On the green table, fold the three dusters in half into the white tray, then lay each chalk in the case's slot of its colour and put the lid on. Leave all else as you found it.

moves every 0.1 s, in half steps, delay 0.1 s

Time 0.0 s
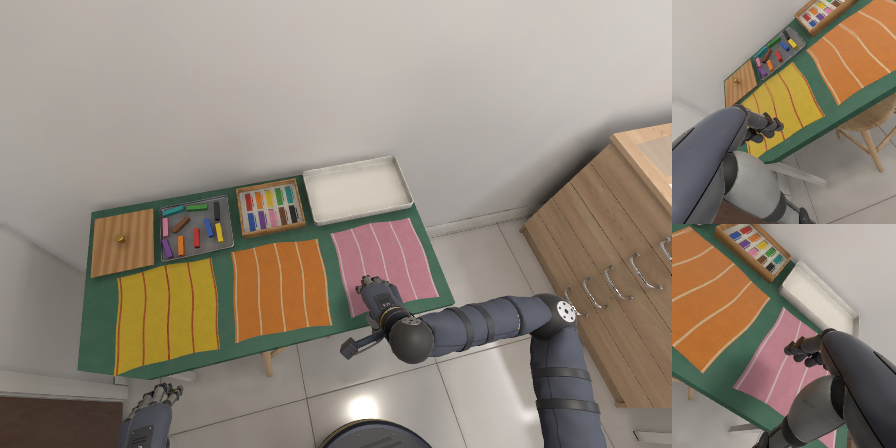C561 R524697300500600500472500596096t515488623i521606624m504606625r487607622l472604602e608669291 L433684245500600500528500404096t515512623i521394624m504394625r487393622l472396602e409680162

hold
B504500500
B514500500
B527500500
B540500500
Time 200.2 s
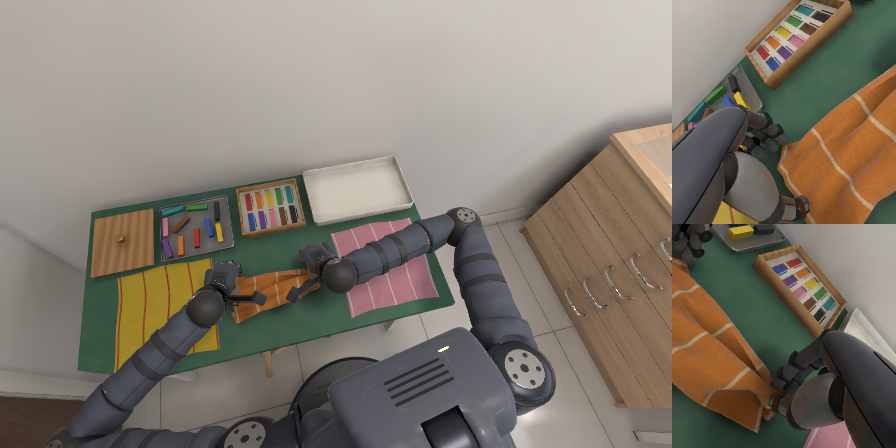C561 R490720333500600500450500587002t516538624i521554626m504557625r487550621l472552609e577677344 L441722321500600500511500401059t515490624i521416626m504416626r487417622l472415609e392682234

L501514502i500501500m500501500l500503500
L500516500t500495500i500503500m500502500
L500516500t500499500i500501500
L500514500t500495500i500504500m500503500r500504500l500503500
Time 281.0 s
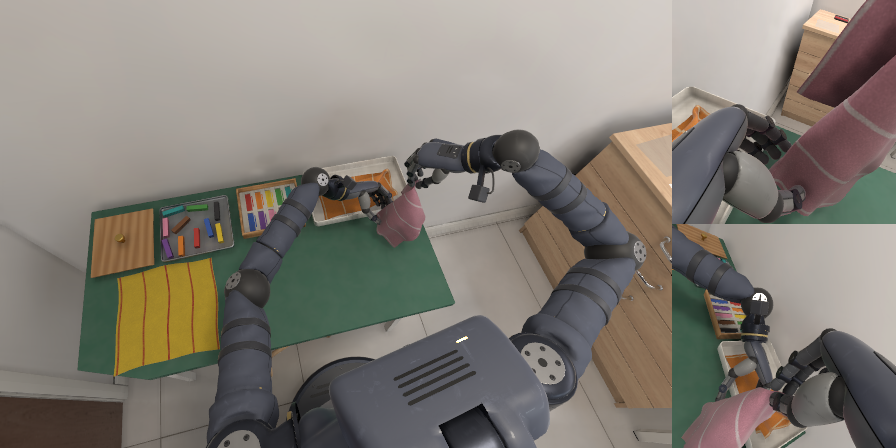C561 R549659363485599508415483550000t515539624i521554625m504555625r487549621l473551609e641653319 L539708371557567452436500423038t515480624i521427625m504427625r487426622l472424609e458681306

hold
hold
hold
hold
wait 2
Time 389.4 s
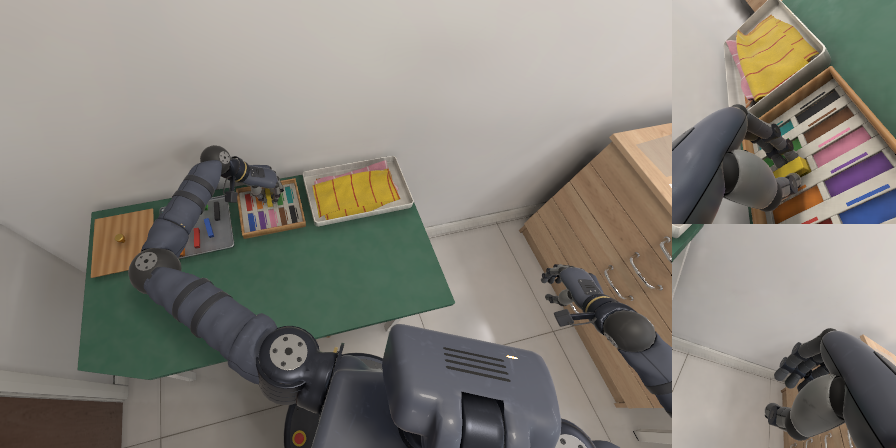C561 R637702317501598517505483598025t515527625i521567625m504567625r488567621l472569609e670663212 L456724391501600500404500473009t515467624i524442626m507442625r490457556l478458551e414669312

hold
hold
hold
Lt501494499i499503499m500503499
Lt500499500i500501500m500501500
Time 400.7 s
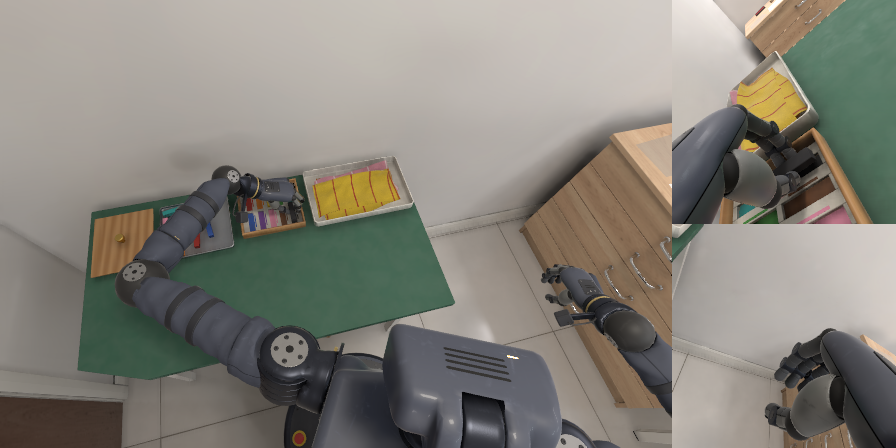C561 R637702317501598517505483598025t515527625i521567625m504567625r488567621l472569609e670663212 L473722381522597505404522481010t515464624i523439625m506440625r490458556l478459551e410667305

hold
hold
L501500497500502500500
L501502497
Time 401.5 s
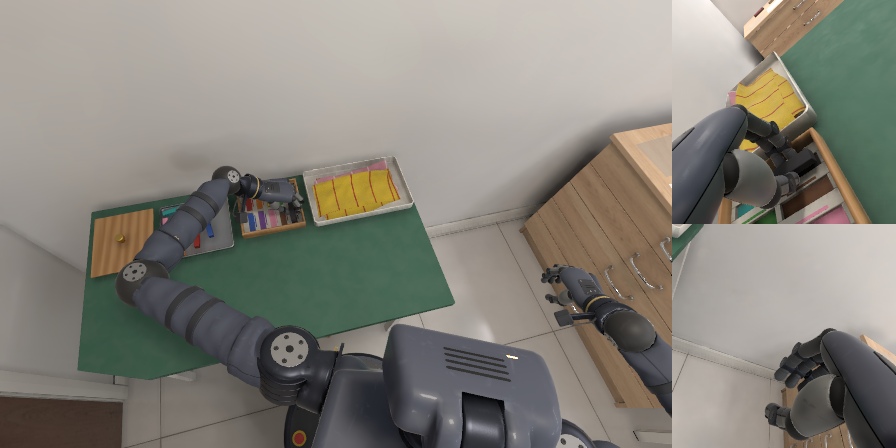C561 R637702317501598517505483598025t515527625i521567625m504567625r488567621l472569609e670663212 L473723381522597505404522481010t514465624i523440625m506440625r490457556l478459551e410668306

L500504500
hold
hold
L500502500
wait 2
Lt500495498i500503499m500503499
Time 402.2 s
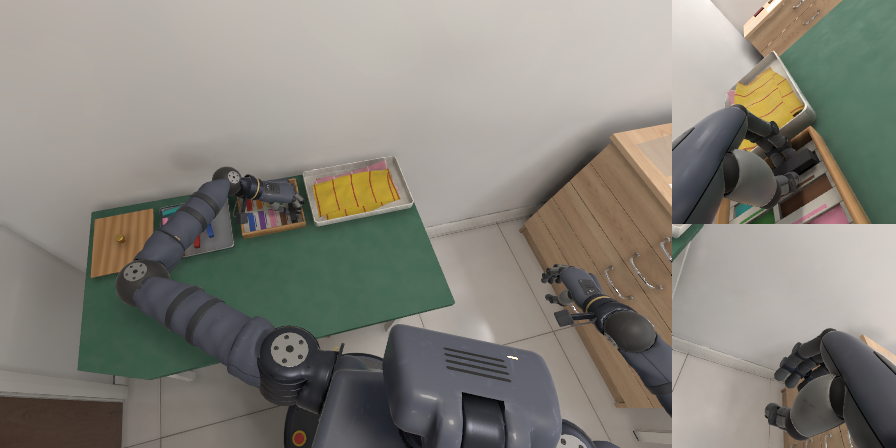C561 R637702317501598517505483598025t515527625i521567625m504567625r488567621l472569609e670663212 L473723381522597505404522481010t514465624i523440625m506440625r490457556l478459551e410668306

Lt501500500i500501500m500501500
Lt500502500i500498500m500499500
Lt500503500i500497500m500497500
L497502499t500503500
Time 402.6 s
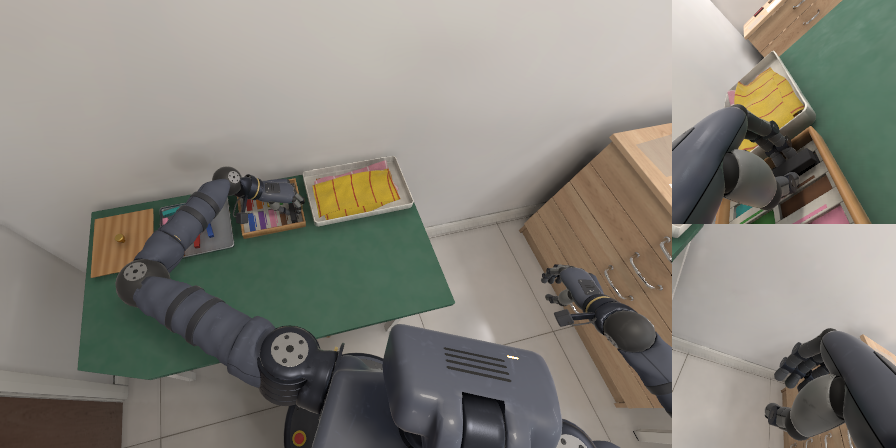C561 R637702317501598517505483598025t515527625i521567625m504567625r488567621l472569609e670663212 L473723381522597505404522481012t514465624i523438625m506439626r490457556l478459551e410668306

hold
Lt500503501m500499500
L500500500t500504501i500502500
L500498500
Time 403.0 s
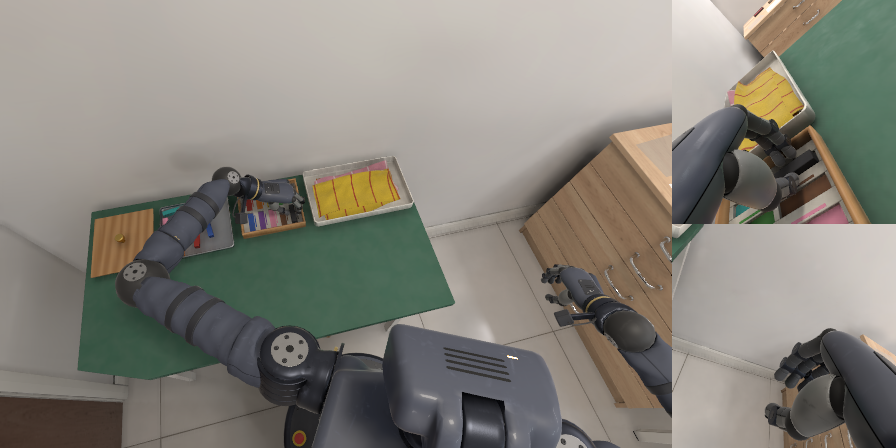C561 R637702317501598517505483598025t515527625i521567625m504567625r488567621l472569609e670663212 L473723380522597505404522481014t514466624i523437625m506437625r490457556l478459551e410668306

Lt500504501i500501500
L498498501
L500494500
L500490500t500502500
L500484500r500501502l500501502
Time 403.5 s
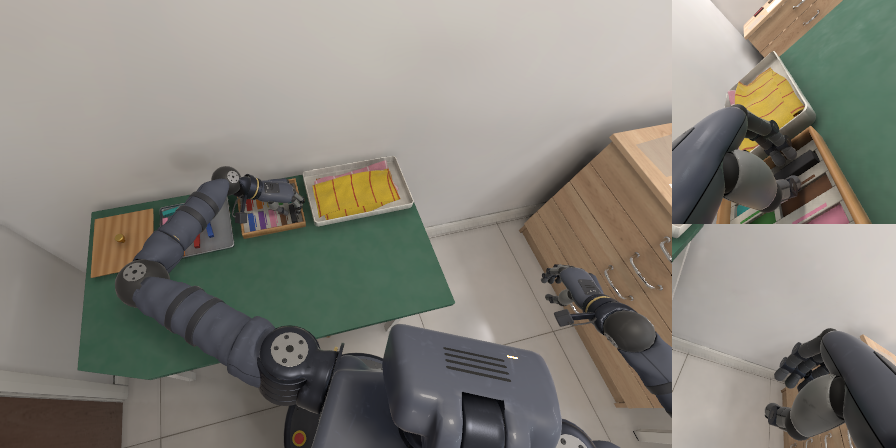C561 R637702317501598517505483598025t515527625i521567625m504567625r488567621l472569609e670663212 L473723380522597505404522481017t514469625i523438625m506437625r490457556l478459551e410668305

L500480500t501500500i500499500r500500504l500501503
L500476500r500501505
L500474500r500501503l501502504
L500474500r501503504
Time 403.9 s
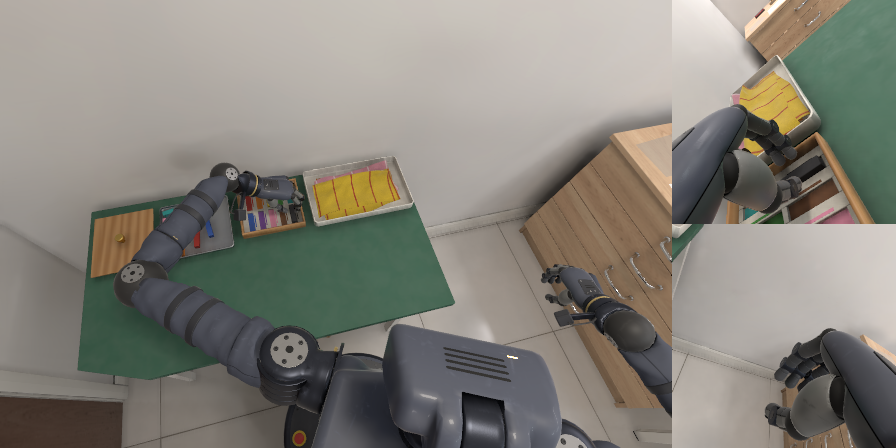C561 R637702317501598517505483598025t515527625i521567625m504567625r488567621l472569609e670663212 L473718380522597505404522481018t515470625i523437625m506437625r490458560l478460554e409667305

L500480500r500502504l501501503
Lr500501503
Lr500500502l501500502
Ll500500502
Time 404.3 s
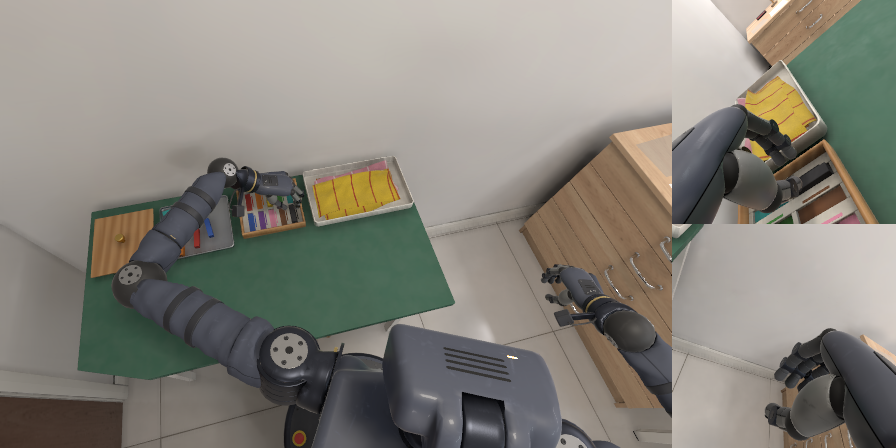C561 R637702317501598517505483598025t515527625i521567625m504567625r488567621l472569609e670663212 L473714380522597505404522481018t515470625i523437625m506437625r490460565l479461558e409666305

hold
L497500499
L490500497501498502500
L482500496i500499500
L475498494499498503500
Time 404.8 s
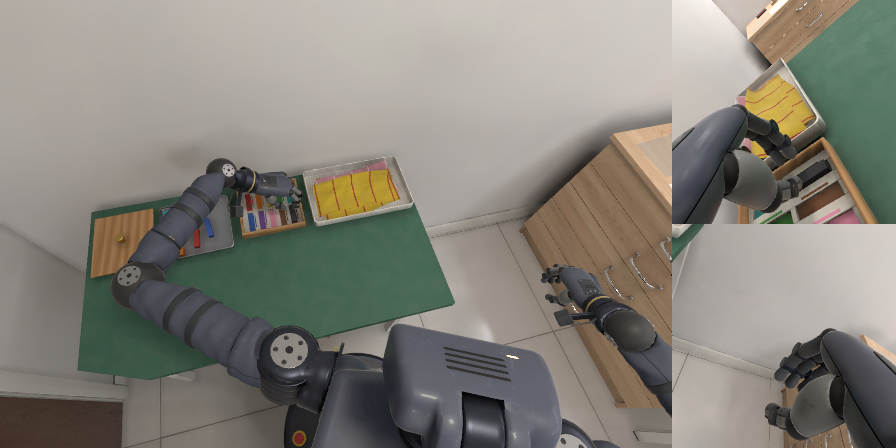C561 R637702317501598517505483598025t515527625i521567625m504567625r488567621l472569609e670663212 L471715380521598505404522481018t515470625i523437625m506437625r490460566l478461560e409666304

L468498494499496503500t500501500m500499500
L461500492499496504500
L452500491498496505500i500499500m500499500
L445500489498494505500
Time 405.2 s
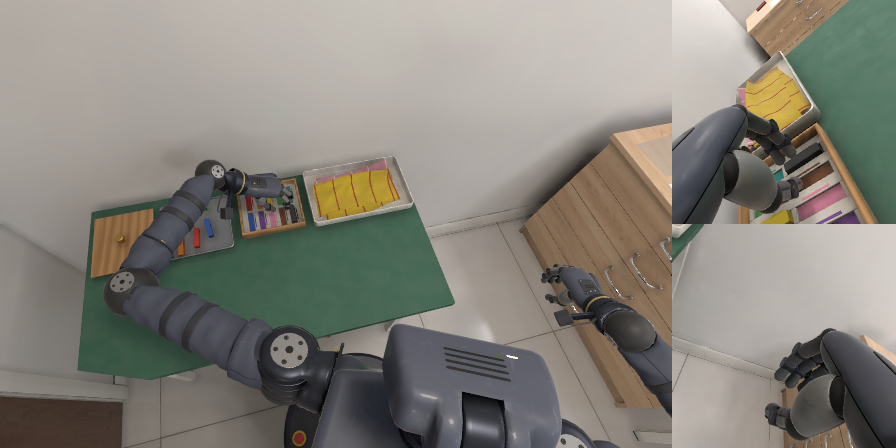C561 R637702317501598517505483598025t515527625i521567625m504567625r488567621l472569609e670663212 L463714378518598505404519478020t515471625i523436625m506436625r490460566l478461560e407665301

L440500487498494507500
L433502485497492510500
L429502484497490510500
L429502484497492510500
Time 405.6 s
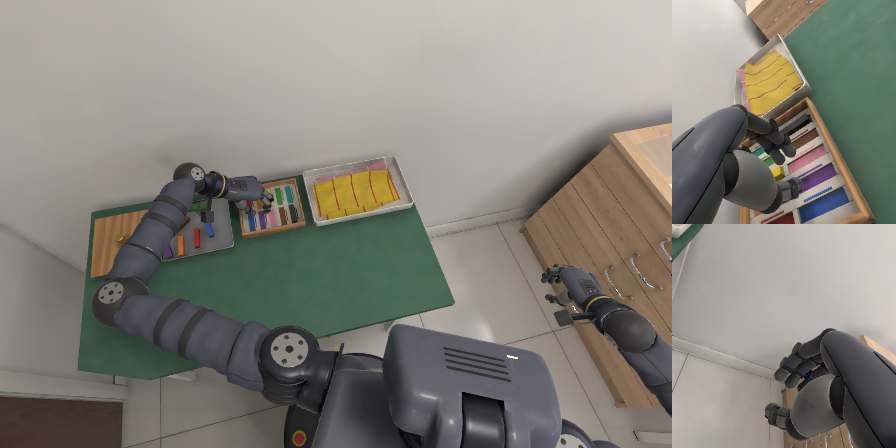C561 R637702317501598517505483598025t515527625i521567625m504567625r488567621l472569609e670663212 L449715376513599504405513472020t515471625i523435625m506436625r490460566l478461560e405662295

L429502484495492510500
L430502486497492510500
L432502486497492510500e492500477
L431502484497490510500
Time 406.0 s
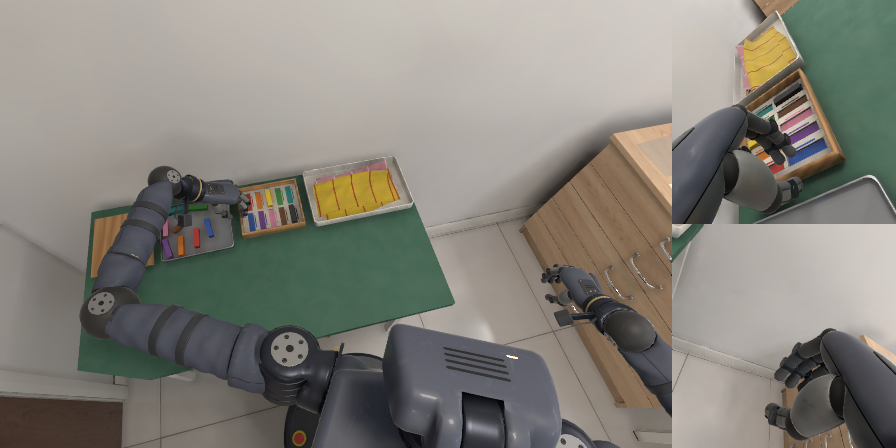C561 R637702317501598517505483598025t515527625i521567625m504567625r488567621l472569609e670663212 L433715372506600502406506466020t515471625i523435625m506436625r490460566l478461560e403660289

L434506487496492508500
L440516487498496505500
L452522489499498503500
L461524490499498503500
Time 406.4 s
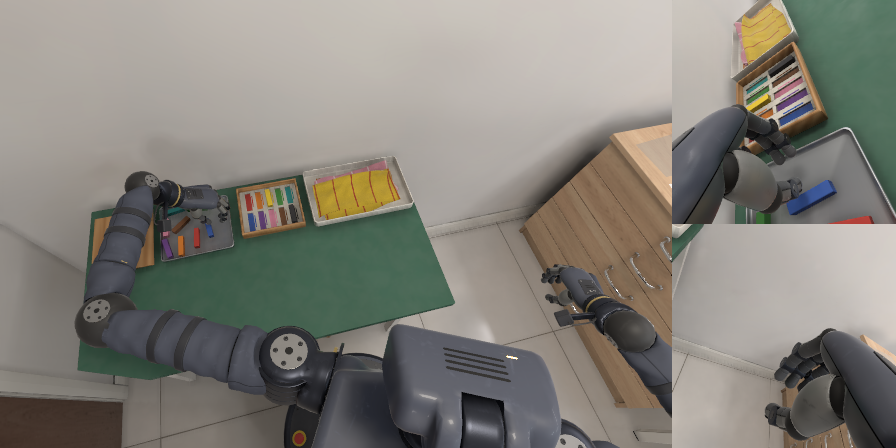C561 R637702317501598517505483598025t515527625i521567625m504567625r488567621l472569609e670663212 L419718369501600500408501461020t515471625i523435625m506436625r490460566l478461560e403660286

L473526495
L484528497
L496524499
L500518500
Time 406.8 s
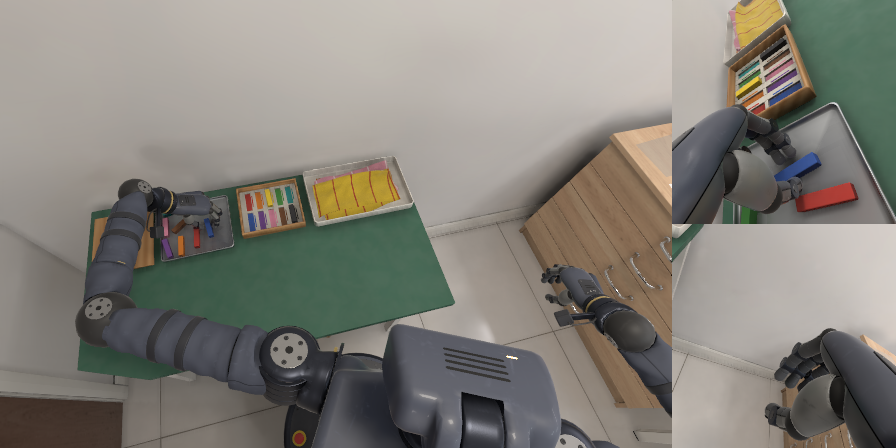C561 R637702317501598517505483598025t515527625i521567625m504567625r488567621l472569609e670663212 L414724368500600500408500461020t515471625i523435625m506436625r490460566l478461560e403660286

L502512499
hold
L500500500
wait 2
Lt500494500i500504500m500505500
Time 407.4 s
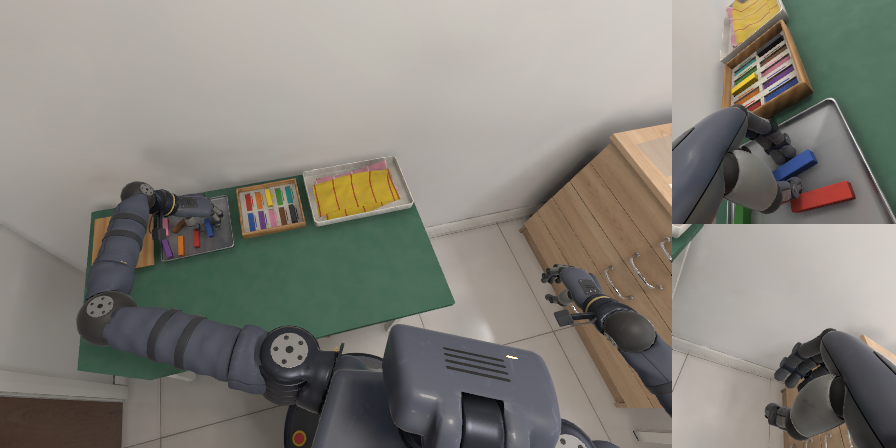C561 R637702317501598517505483598025t515527625i521567625m504567625r488567621l472569609e670663212 L414726368500600500408500461020t515471625i523435625m506436625r490460566l478461560e403660287

hold
Lt500494500i500504500m500505500
Lt500494500i500505500m500506500
Lt500499499m500501499
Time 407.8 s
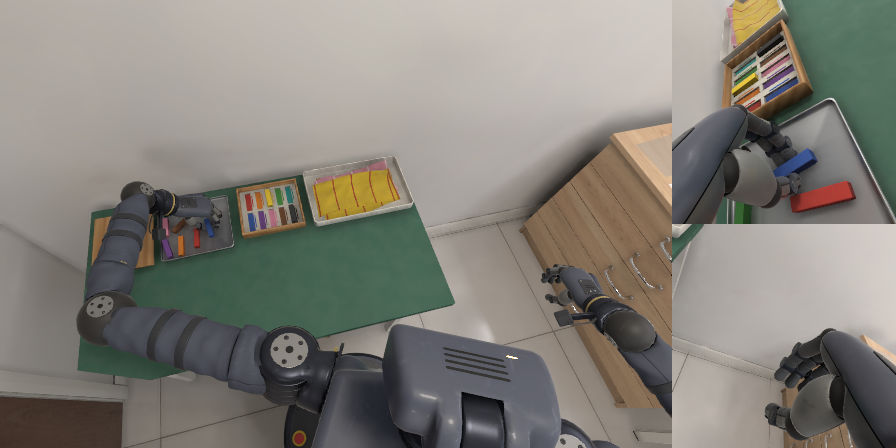C561 R637702317501598517505483598025t515527625i521567625m504567625r488567621l472569609e670663212 L414725368500600500408500461012t515466625i524439625m506440626r490460566l478461560e403660287

Lt500495498i500501499m500502498
Lt501490497i499502499m500504498r500499499l501499498
Lt502485496i499503499m499506498r500500497
Li499505499l501500497
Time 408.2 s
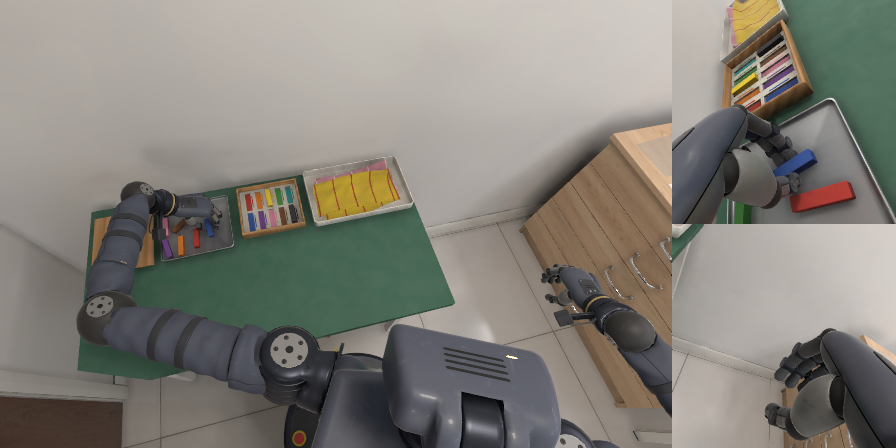C561 R637702317501598517505483598025t515527625i521567625m504567625r488567621l472569609e670663212 L414726368500600500408500461010t515465625i524440625m507440626r490460565l479461559e403660287

Lt501488496i499506498m499507497r500500497l500500497
Lr500500497
Lr500500497l500500498
Lr500500497l501499498
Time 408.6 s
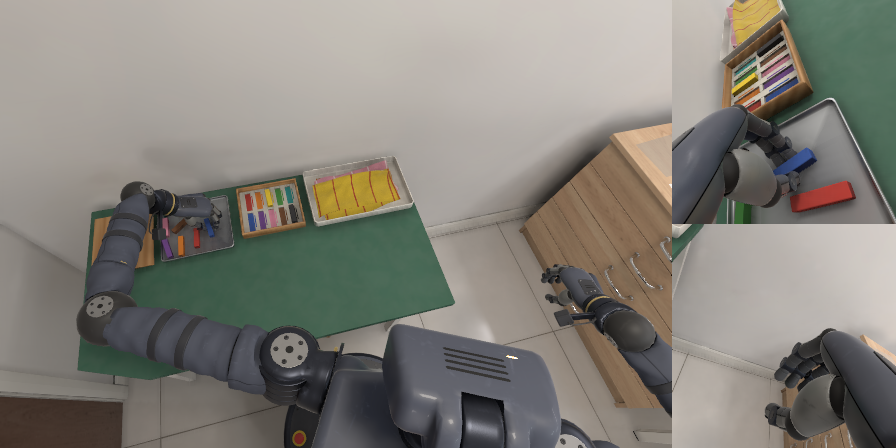C561 R637702317501598517505483598025t515527625i521567625m504567625r488567621l472569609e670663212 L414726368500600500408500461009t515465625i523440625m506440626r490460561l479460555e403660287

L500496500
L500490500r500499498l500499498
L500480500
L502472499
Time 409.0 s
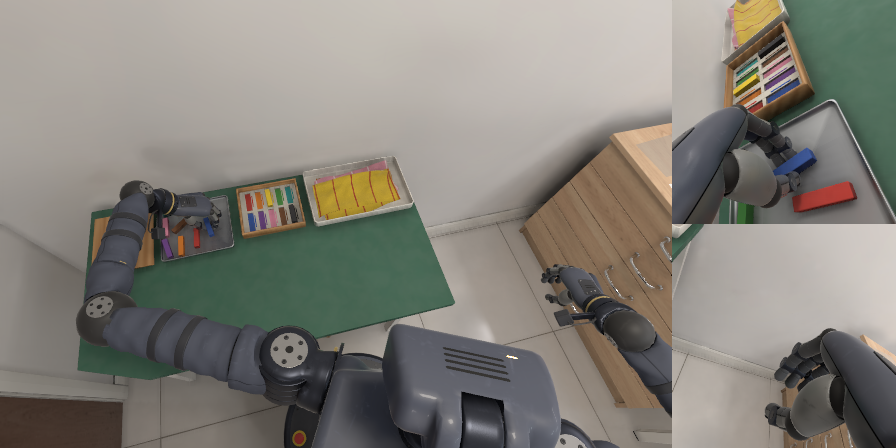C561 R637702317501598517505483598025t515527625i521567625m504567625r488567621l472569609e670663212 L414724368500600500408500461009t515465625i523440625m506440626r491460558l479459553e403660287

L509468501r499499498l500499498
L521464505499504503500
L537466508498508505500
L552476509496510508500r500498499
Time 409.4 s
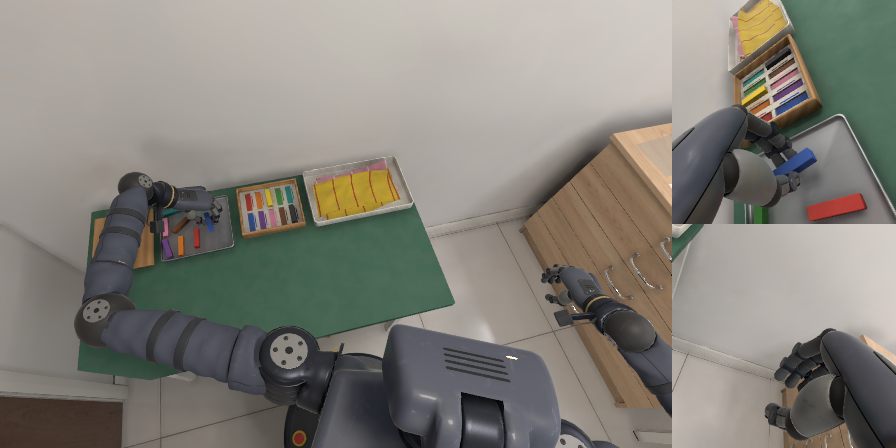C561 R637702317501598517505483598025t515527625i521567625m504567625r488567621l472569609e670663212 L417717369499600499407498463009t515465625i523440625m506440626r490459556l478458551e403660286

L563486510495512510500
L570494512496514512500
L570500514497516510500
L566504513497514510500
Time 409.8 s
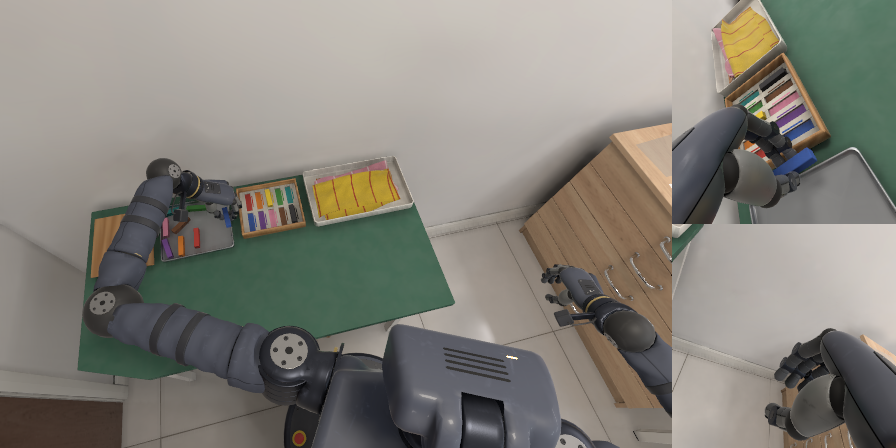C561 R637702317501598517505483598025t515527625i521567625m504567625r488567621l472569609e670663212 L431714371490599497405490472009t515465625i523440625m506440626r490457556l478458551e404661290

L559510511496512508500
L548516509498508505500
L534522505
L522526503
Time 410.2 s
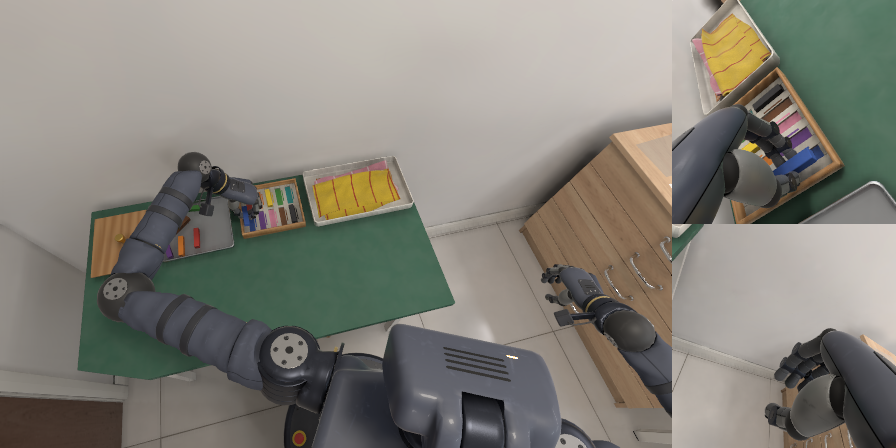C561 R637702317501598517505483598025t515527625i521567625m504567625r488567621l472569609e670663212 L442717373485599496403484480009t515465625i523440625m506440626r490457556l478458551e406663298

L511524502500502500500
L503518501
L500512500t500488496
hold
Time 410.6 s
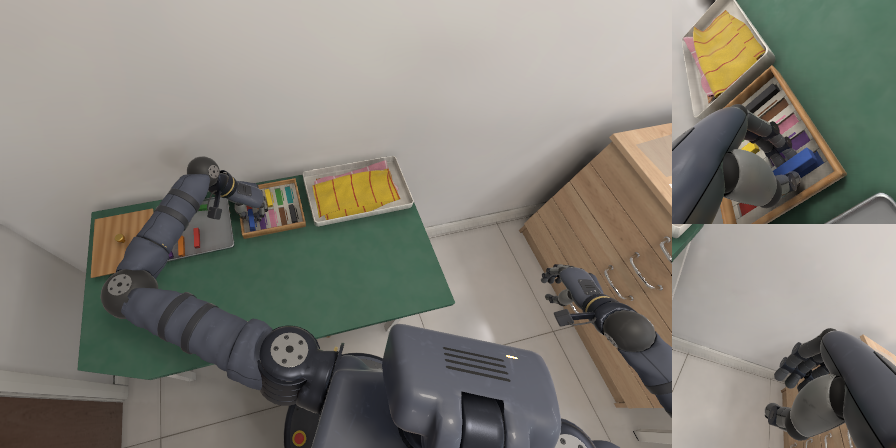C561 R637702317501598517505483598025t515527625i521567625m504567625r488567621l472569609e670663212 L445722374485599496403484481009t515465625i523440625m506440626r490457556l478458551e407664299

hold
hold
L499500498500498500500
hold
L499502498
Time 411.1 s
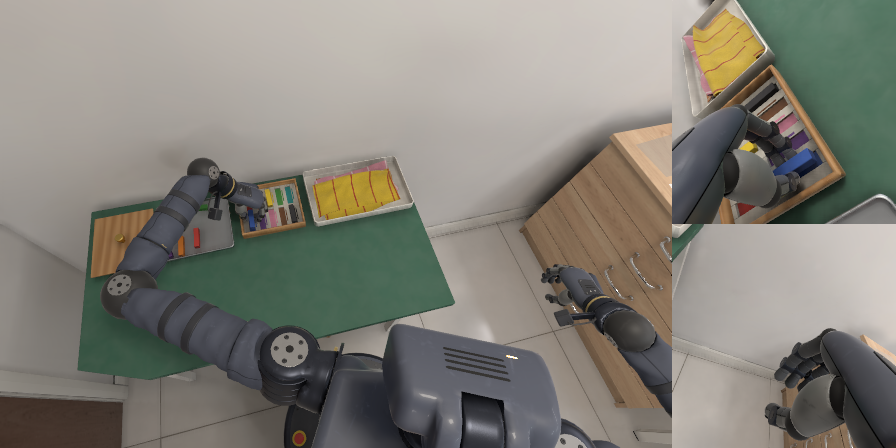C561 R637702317501598517505483598025t515527625i521567625m504567625r488567621l472569609e670663212 L445722374485599496403484480009t515465624i523440625m506440626r490457556l478458551e407664299

L499502498
L499502498
L500502500
L500504500
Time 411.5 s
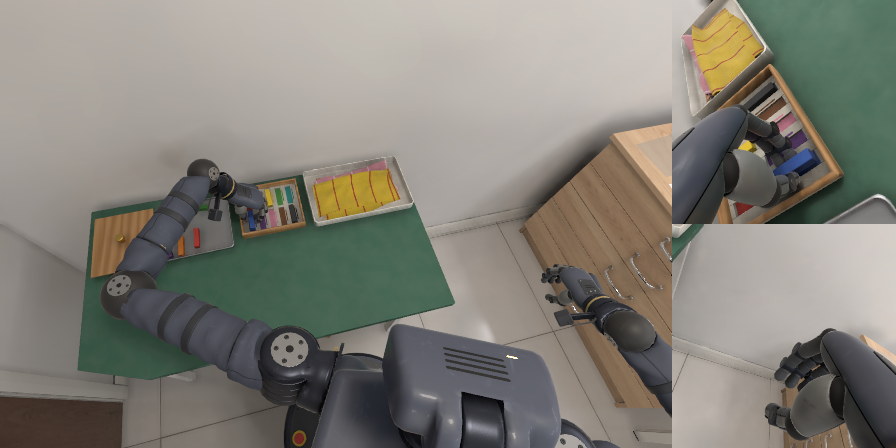C561 R637702317501598517505483598025t515527625i521567625m504567625r488567621l472569609e670663212 L445723373485599496403484480009t515465624i523440625m506440626r490457556l478458551e407664299

hold
hold
L500500500
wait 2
Lt500494499i500503499m500503499
Lt499500500i500501500m500501500
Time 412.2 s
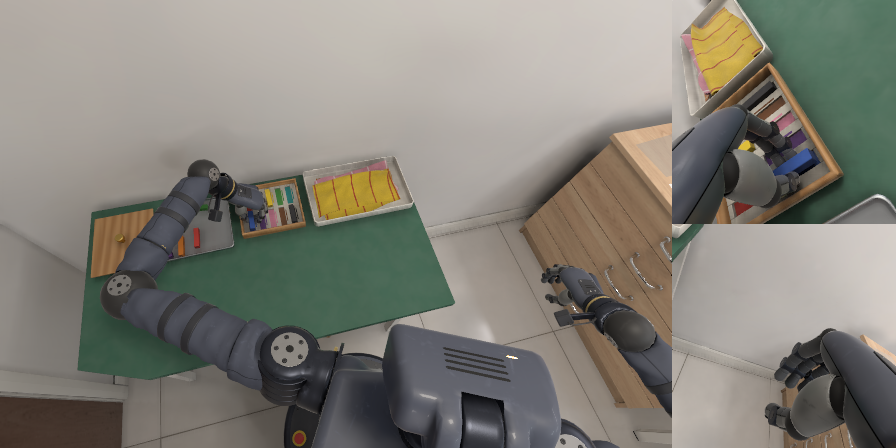C561 R637702317501598517505483598025t515527625i521567625m504567625r488567621l472569609e670663212 L445723373485599496403484480009t515465624i523440625m506440626r490457556l478458551e407664299

Lt500501500i500498500m500498500
Lt500502500i500497500m500497500
Lt500503500i500496500m500496500
hold
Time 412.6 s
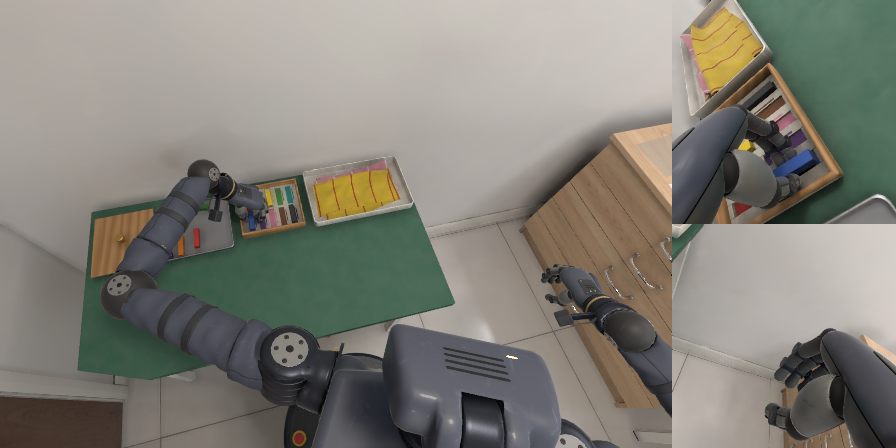C561 R637702317501598517505483598025t515527625i521567625m504567625r488567621l472569609e670663212 L445723373485599496403484480014t514467625i523438625m506438626r490457556l478458551e407664299

Li500499500m500499500r500501502l500501501
Lt501501499i500501500r500502506l500502505
Lr500501505l500501504
L502498499r500501503l501501506
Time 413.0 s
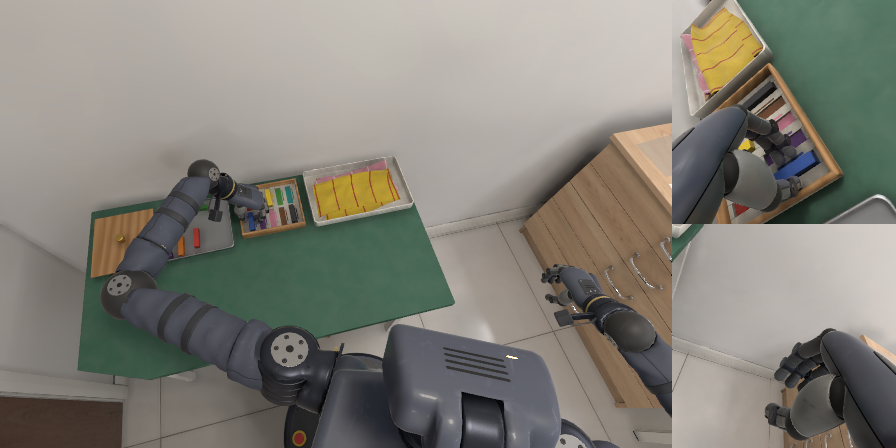C561 R637702317501598517505483598025t515527625i521567625m504567625r488567621l472569609e670663212 L445723373485599496403484480018t515469625i523436625m506436626r490459559l478460554e407664299

Lm500501499r500502504
Ll501501504
L500498500l500500502
L500494500r500500502l500500501
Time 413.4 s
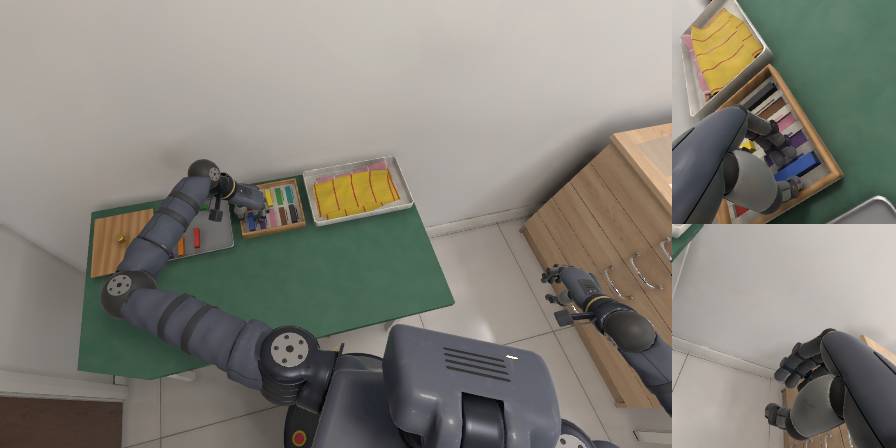C561 R637702317501598517505483598025t515527625i521567625m504567625r488567621l472569609e670663212 L445723373485599496403484480018t515470624i523437625m506437625r490461564l479461559e407664299

L500488500r500499501
L500484500r500499501
L500480500r500499501
L500476500
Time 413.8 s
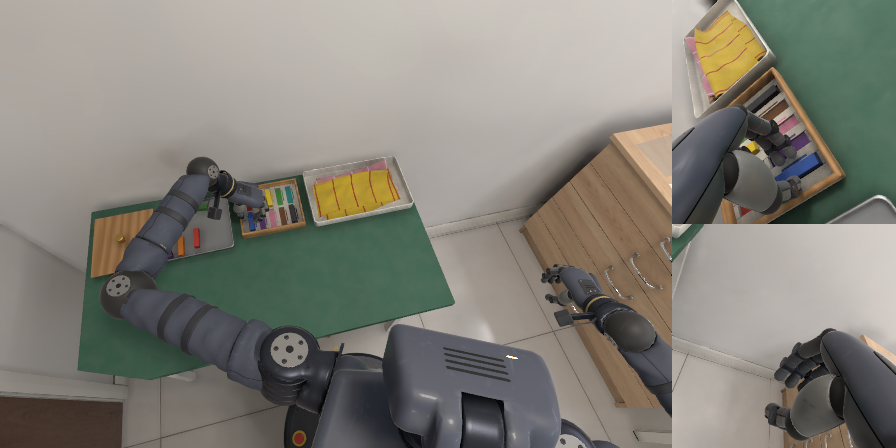C561 R637702317501598517505483598025t515527625i521567625m504567625r488567621l472569609e670663212 L445720373485599496403484480018t515470624i523437625m506437625r490460565l479461559e407664299

L500476500
L500476500
L500480500
hold
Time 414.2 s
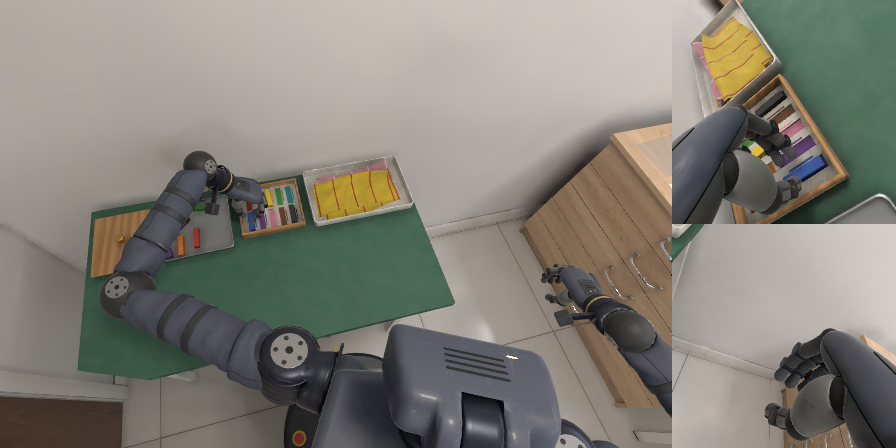C561 R637702317501598517505483598025t515527625i521567625m504567625r488567621l472569609e670663212 L445715373485599496403484480018t515470624i523437625m506437625r490460566l479461559e406664299

hold
hold
L493500498m500499500
L485500494501500497500t500501500i500499500
L475500490m500499500
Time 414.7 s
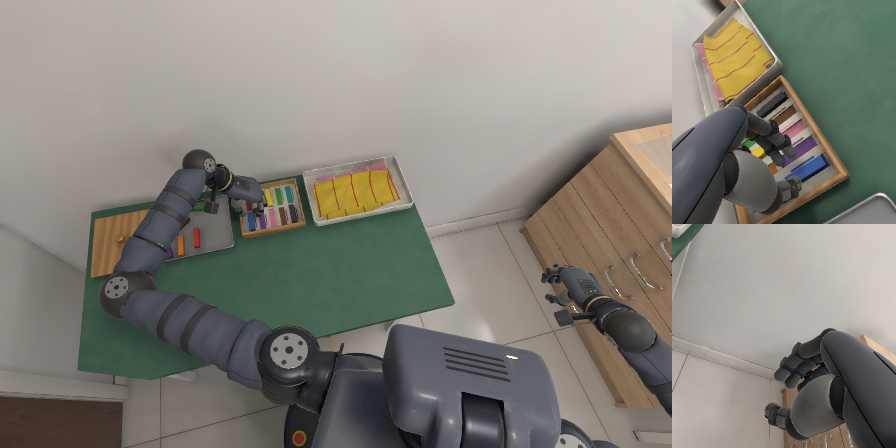C561 R637702317501598517505483598025t515527625i521567625m504567625r488567621l472569609e670663212 L444714373485599496403484480018t515470624i523437625m506437625r490460566l479461559e406664299

L468500488501500497500t500502500i500498500m500498500
L459500487501500496500
L452500483502500493500
L442502480502500493500
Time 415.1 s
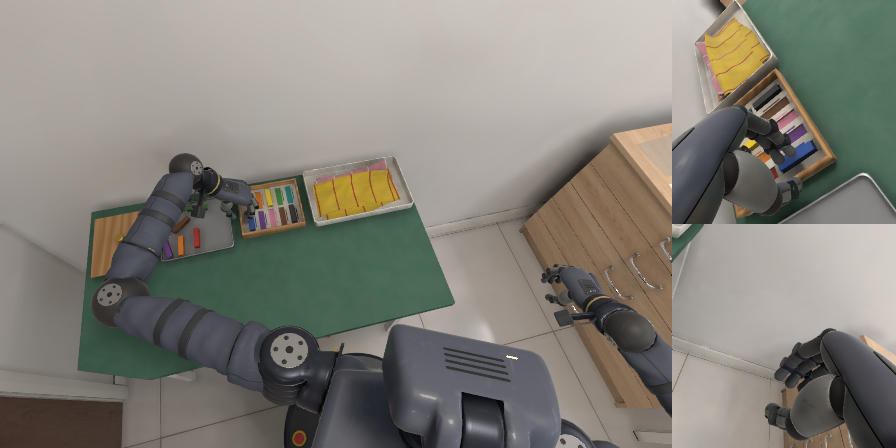C561 R637702317501598517505483598025t515527625i521567625m504567625r488567621l472569609e670663212 L437714371487599496403487480021t515471624i523435625m506435625r490460566l479461559e405662294

L435502476501500491500
L429504474503500490500
L428504474503500490500e493498473
L430508476501500491500
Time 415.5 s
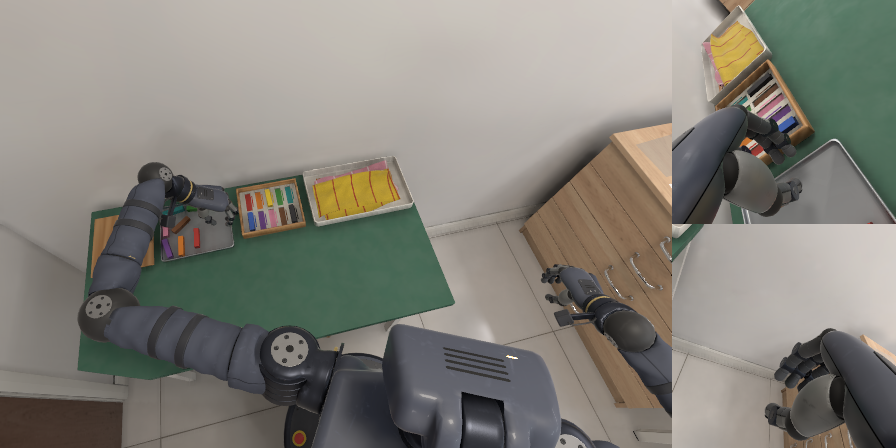C561 R637702317501598517505483598025t515527625i521567625m504567625r488567621l472569609e670663212 L424715366494600499402494479022t515472624i523435625m506434625r490460566l479461559e403659287

L437512477502500493500
L449522482
L461530486499500498500
L478532491
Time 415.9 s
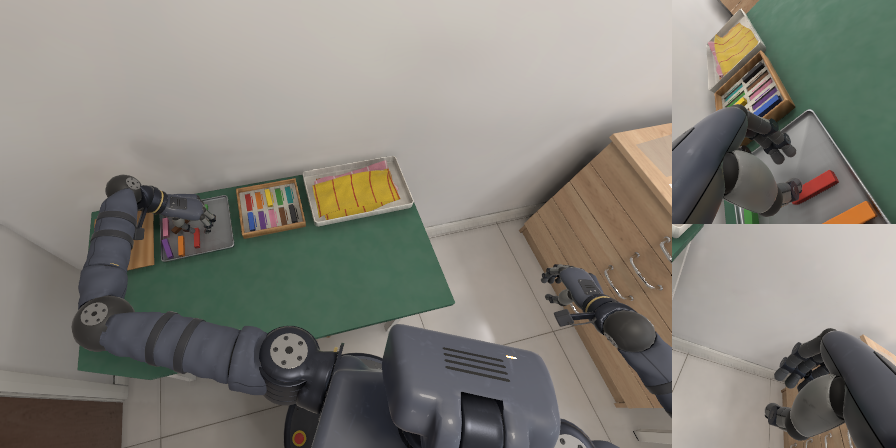C561 R637702317501598517505483598025t515527625i521567625m504567625r488567621l472569609e670663212 L410718361499600500402499479022t515472624i523435625m506434625r490460566l479461559e402659284

L490530497
L497524499
L500518500
hold
